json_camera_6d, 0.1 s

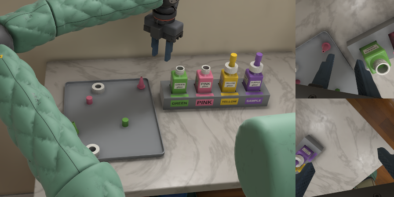R 525 -185 1111, -4 77 64, 90 30 -31, 110. L 42 -137 1233, -4 77 64, 81 40 -43, 36. Camera 829, 4 -77 -64
{"right": {"position": [0.525, -0.185, 1.111], "rotation": [0.433, -0.565, 0.702, 0.900, 0.305, -0.311], "gripper": 0.110}, "left": {"position": [0.042, -0.137, 1.233], "rotation": [0.589, -0.499, 0.636, 0.807, 0.403, -0.432], "gripper": 0.036}}

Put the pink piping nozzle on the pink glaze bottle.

{"right": {"position": [0.525, -0.186, 1.111], "rotation": [0.434, -0.565, 0.702, 0.900, 0.304, -0.311], "gripper": 0.110}, "left": {"position": [-0.005, -0.118, 1.257], "rotation": [0.589, -0.498, 0.637, 0.807, 0.406, -0.429], "gripper": 0.036}}
